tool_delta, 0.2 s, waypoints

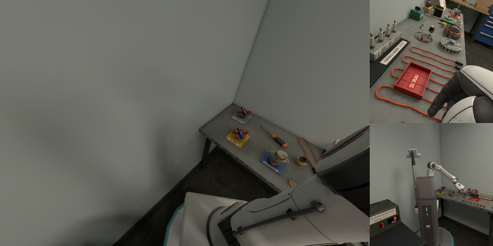R 677 599 157, 20 96 19, 62 2 -79, 23, tips 21 36 176, 21 98 178, 9 62 105, -14 57 93, -30 55 85. Base. Camera 1484, 0 73 68, 100 0 0

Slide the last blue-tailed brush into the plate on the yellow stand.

R497506513498498500500t500500500i500499500m500500500r500500500l500500500 B500500500
